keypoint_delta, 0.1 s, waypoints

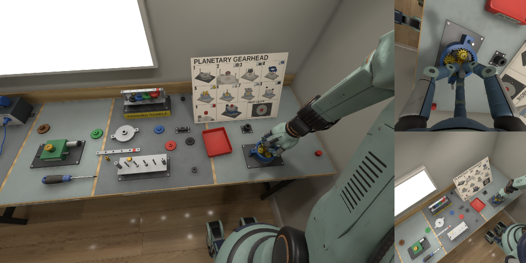R 289 611 314, -15 98 10, 5 -9 99, 7, tips 0 -10 146, 10 6 146, -10 6 146. Base. Head -6 58. Camera 700, 0 85 53, 100 0 0

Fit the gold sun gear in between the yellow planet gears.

R500505500500500506500501493t500503499i496498499m504499498 B500500500 E499500
